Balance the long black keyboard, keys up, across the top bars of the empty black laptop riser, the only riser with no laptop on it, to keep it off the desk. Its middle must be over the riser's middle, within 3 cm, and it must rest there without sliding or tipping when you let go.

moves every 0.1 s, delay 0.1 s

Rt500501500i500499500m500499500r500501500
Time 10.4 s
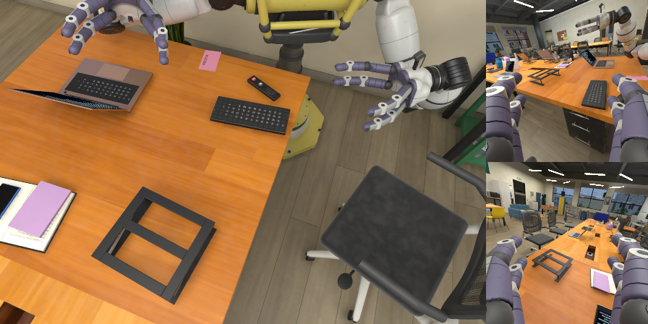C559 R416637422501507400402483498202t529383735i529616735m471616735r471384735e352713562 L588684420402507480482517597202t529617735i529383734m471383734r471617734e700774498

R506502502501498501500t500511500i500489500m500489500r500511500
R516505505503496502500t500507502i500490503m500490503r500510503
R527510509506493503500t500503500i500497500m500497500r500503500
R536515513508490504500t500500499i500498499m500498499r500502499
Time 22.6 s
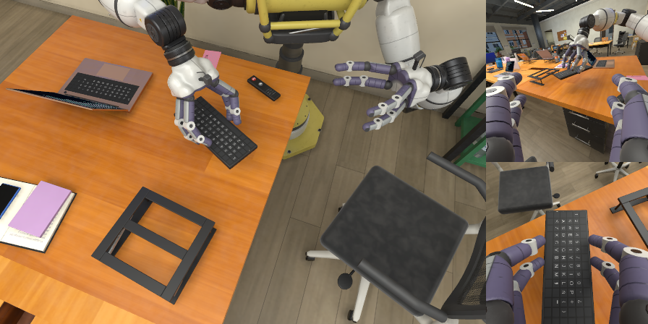C559 R476704401536583457423500436098t529438735i529562735m471571735r471429735e370631528 L588684420402507480482517597202t529617735i529383734m471383734r471617734e700774498

R482496463497519501500m500443488r500556488
R482496462497520501500m500442488r500557488e520477488
R482496463497519501500r500558488e523476486
R481497463498519501500e526475485
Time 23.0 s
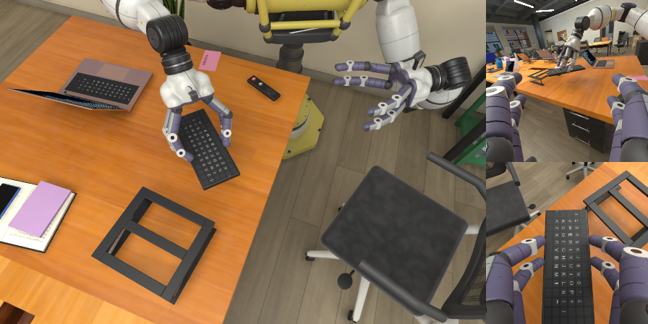C559 R467703384523582447408500460098t529438735i529562735m471571735r471429735e377622523 L588684420402507480482517597202t529617735i529383734m471383734r471617734e700774498

R482496463498519501500e528476483
R482498463498519501500
R482498463497519501500e529483478
R482497462497519501500e522495474
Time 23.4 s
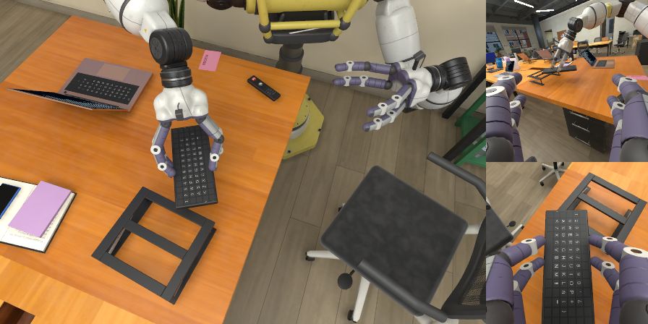C559 R458703367507581442401500488098t529438735i529562735m471571735r471429735e389613515 L588684420402507480482517597202t529617735i529383734m471383734r471617734e700774498

R481498461498519501500e517507468
R480500459498519501500e517512466
R480500458497519501500e516518464
R480500456497518501500e517522462
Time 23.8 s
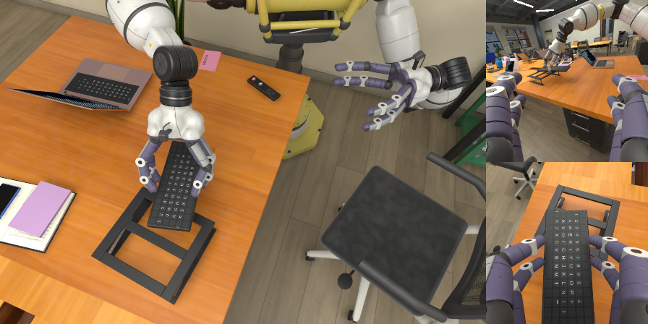C559 R449702350490581442401500517098t529438735i529562735m471571735r471429735e397615501 L588684420402507480482517597202t529617735i529383734m471383734r471617734e701774498

R478501455497518501500e523519462
R478503453497516501500e525521462
R478505452497513502500e528520463
R478509455498509502500
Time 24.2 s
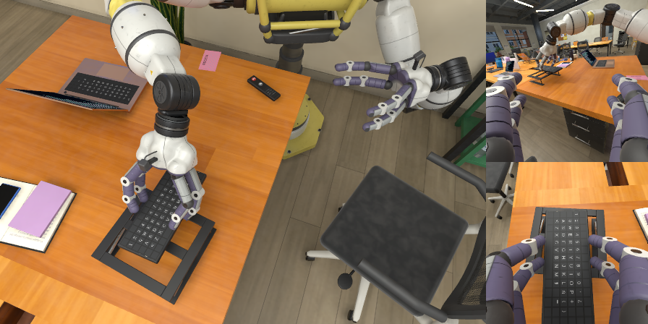C559 R438704330476580446409500541098t529438735i529562735m471571735r471429735e406625484 L588684420402507480482517597202t529617735i529383734m471383734r471617734e701774498

R482512459
R487515471
R492517484
R497514493
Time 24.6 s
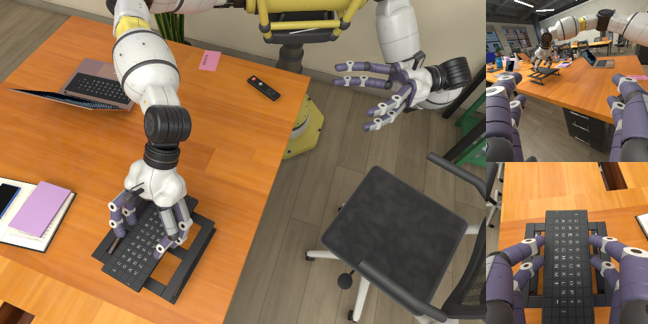C559 R431710315472580448412500547098t529438735i529562735m471571735r471429735e417633471 L588684420402507480482517597202t529617735i529383734m471383734r471617734e701774498

R499510498
R500506500
R500502501
hold
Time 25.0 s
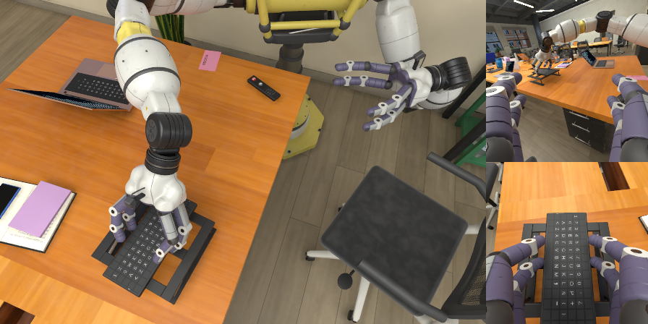C559 R430714314471579446411500546098t529438735i529562735m471571735r471429735e417635470 L588684420402507480482517597202t529617735i529383734m471383734r471617734e701774498

hold
R500501500t500494500i500506500m500446489r500553489
Rt500482500i500517500m500457494r500542494
Rt500472500i500528500m500471499r500529499
Rt500475500i500530500m500482503r500518503
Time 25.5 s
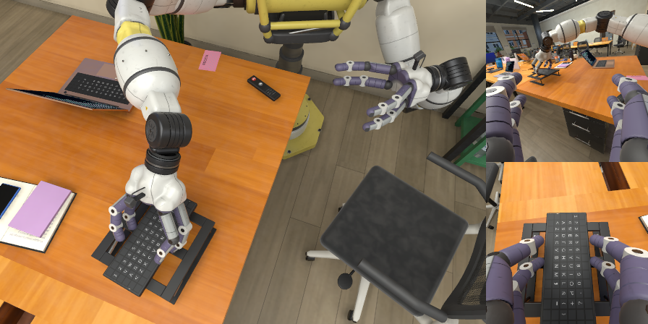C559 R430714314472579446411500546112t529431735i529568735m471571735r471429735e416635470 L588684420402507480482517597202t529617735i529383734m471383734r471617734e700774498

Rt500481500m500486504r500513504
R500501500t500489499m500491503r500508503
R499499500t500494500m500496502r500503502
R500494502m500501501r500499501
